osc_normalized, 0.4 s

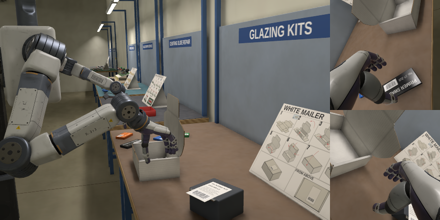R 363 -401 143, 14 2 -99, 97 18 14, 73, tips 15 3 124, 21 91 125, 4 91 125, -13 91 122, -28 93 108. L 518 180 96, 0 0 -100, -37 93 0, 77, tips 15 -1 125, 21 -93 126, 4 -93 126, -13 -93 122, -27 -92 108. Base. Camera -102 -1285 480, 48 86 -18, 87 -49 -3

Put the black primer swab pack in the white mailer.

[0.000, 0.000, 0.000, 0.000, 0.000, 0.000, -0.52, 0.000, 0.000, 0.000, 0.000, 0.000, 0.000, 0.000, 0.000, 0.000, 0.000, 0.000, 0.000, 0.000, 0.000, 0.000, 0.009, 0.007, -0.187, 0.000, 0.000, 0.014, -0.61, 0.000, 0.000, 0.000, 0.000, 0.000, 0.000, 0.000, 0.000, 0.000, 0.000, 0.000, 0.000, 0.000, 0.000, 0.000, 0.000, 0.000, 0.000]
